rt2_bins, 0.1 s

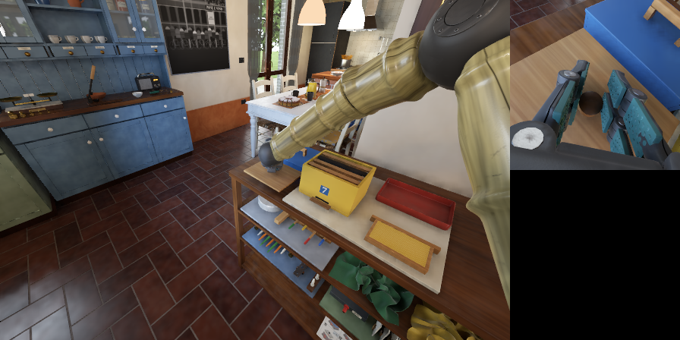R 851 207 82, 75 14 -64, 18 -98 0, 26. Base. Camera 134 31 540, 78 29 -55, 35 -94 0

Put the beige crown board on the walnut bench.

0 128 128 121 128 128 128 228 128 128 128
